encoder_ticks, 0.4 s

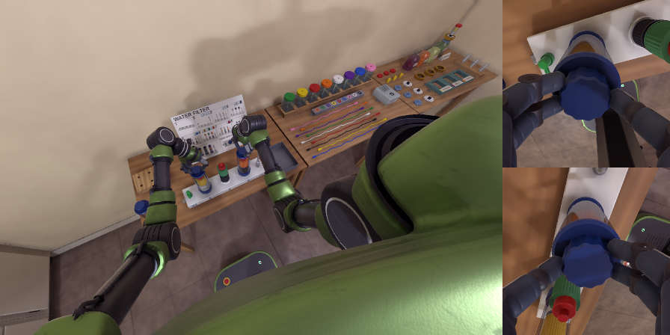R joints 5 12 97 18 -74 153, 592 -236 252, -1 0 -100, -92 -39 1, 36, tips 0 -27 144, 12 26 146, -12 26 147. L joints -17 28 73 40 -101 93, 590 -2 252, 1 1 -100, -36 -93 -1, 36, tips 0 27 144, 12 -26 146, -12 -26 146. Torso joints 840. Base. Camera 95 -32 1009, 45 -23 -87, -45 -89 0
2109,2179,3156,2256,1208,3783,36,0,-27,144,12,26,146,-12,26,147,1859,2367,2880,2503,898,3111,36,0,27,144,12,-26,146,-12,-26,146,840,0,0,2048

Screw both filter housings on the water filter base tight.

2084,2162,3177,2132,1258,3972,21,0,-17,142,12,18,144,-12,19,145,1858,2404,2818,2503,803,2960,21,0,16,142,12,-17,144,-12,-18,144,840,0,0,2048
